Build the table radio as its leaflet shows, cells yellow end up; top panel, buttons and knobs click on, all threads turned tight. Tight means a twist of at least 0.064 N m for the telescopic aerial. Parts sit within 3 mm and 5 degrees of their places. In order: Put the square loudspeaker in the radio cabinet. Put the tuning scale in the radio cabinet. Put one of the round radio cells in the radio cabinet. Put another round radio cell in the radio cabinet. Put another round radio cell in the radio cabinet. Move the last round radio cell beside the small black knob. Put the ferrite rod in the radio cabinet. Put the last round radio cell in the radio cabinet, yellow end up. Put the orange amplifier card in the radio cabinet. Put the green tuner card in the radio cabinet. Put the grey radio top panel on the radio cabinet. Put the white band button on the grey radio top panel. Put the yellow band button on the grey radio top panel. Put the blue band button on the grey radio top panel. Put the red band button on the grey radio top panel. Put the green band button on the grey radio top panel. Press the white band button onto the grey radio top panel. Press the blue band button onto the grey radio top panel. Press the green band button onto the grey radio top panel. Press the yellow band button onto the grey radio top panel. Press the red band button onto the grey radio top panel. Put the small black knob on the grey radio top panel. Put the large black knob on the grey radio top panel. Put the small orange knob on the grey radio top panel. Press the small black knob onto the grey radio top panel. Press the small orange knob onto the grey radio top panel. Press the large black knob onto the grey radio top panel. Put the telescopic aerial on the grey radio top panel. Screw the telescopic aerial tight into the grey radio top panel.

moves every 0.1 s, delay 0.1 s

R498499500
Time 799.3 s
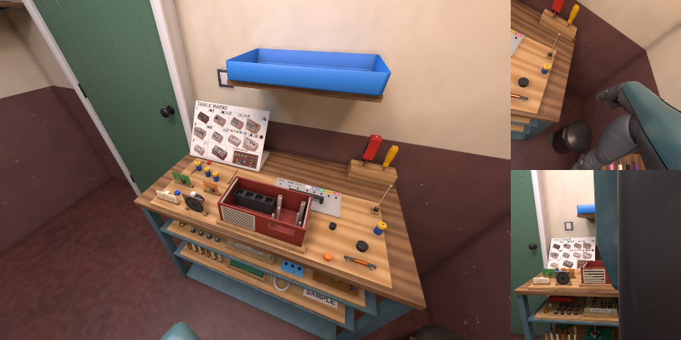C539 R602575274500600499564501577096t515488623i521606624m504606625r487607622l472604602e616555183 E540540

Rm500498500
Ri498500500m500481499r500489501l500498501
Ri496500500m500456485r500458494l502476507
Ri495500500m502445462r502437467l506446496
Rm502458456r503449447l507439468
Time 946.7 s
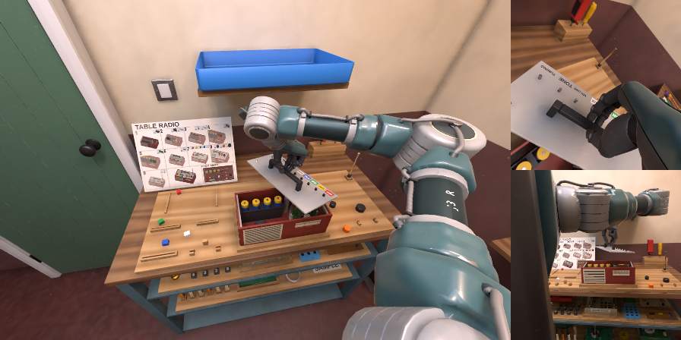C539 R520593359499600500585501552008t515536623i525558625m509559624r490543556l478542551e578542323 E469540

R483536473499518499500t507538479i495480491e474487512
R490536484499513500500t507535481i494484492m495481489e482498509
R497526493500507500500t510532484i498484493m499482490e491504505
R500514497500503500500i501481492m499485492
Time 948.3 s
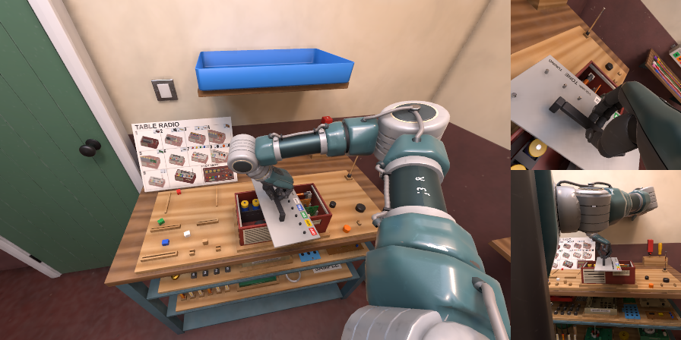C539 R516611352500600500594500535007t514536623i517559624m502557623r490543556l478542551e569542327 E469540

Rt508544471i501474487m502481489
Rt506545470i503472486
Rm500483490
Rt501544473i496475488m498483490
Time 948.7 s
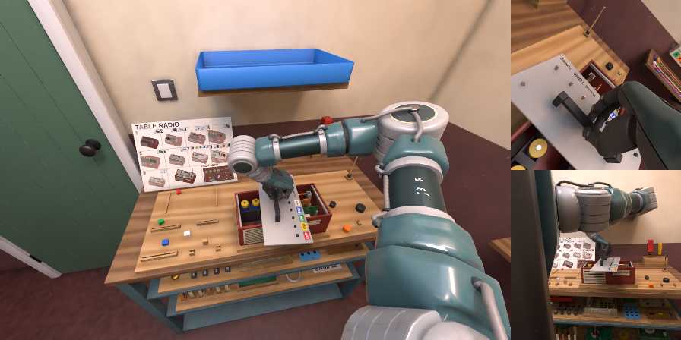C539 R516612352500600500594500534007t519535623i523559624m507555623r490543556l478542551e569542327 E469540

Rt499529487i498485494m499489495
Rt500505498i499497499m500498499
Rt501500500i499501500m499500500
Rt501499499i500502500m499501499
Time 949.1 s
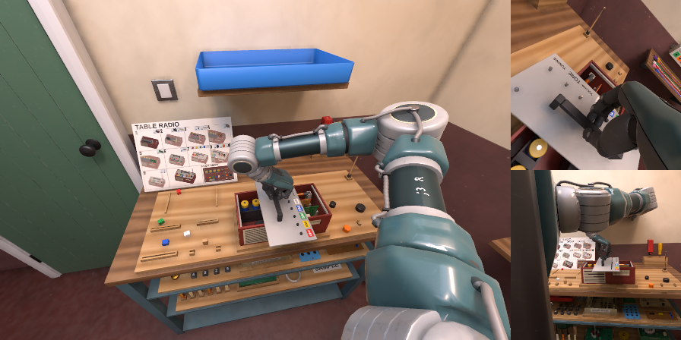C539 R516612352500600500594500534010t519533624i523560625m507557624r490543556l478542551e569542327 E469540

Rt501499499i500502500m500502499
Rt501499499i500503500m500502499
Rt499493500i500508500m500508500r500498502l500499502
R500500498t497490501i500510501m500511502r500499504l500499503
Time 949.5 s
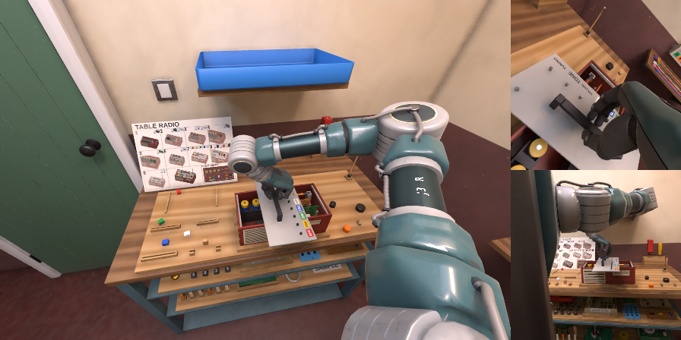C539 R516612352500600500594500535017t520530623i523564625m507560623r490543556l478542551e569542327 E469540

Rt496492501m500510502r500498507l501498506
Ri501503501m499506502l501499504
Rr500500504l500500502
Rr500500502l500500502
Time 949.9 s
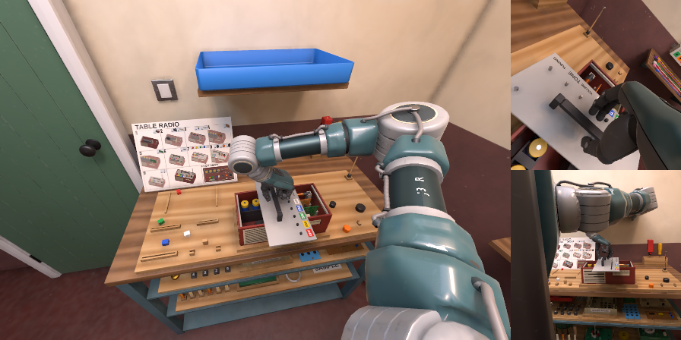C539 R516612352500600500594500535033t516522624i524571626m506570625r490541563l478540556e569542327 E469540

R499496499500497500500m500501500r500500502
R499487499500489500500
R500480498500480500500r500500502l500500501
R500479497500473500500r500499501
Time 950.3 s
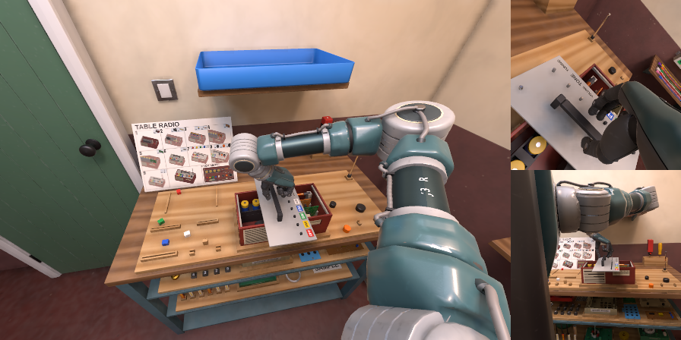C539 R516608352500600499588501548034t516522624i524571626m506571625r490541565l478540558e573541326 E469540

R500480498501469500500r500499501e525495485
R500482499501467500500l501499501
R499483499501467500500
R500484498500467499500
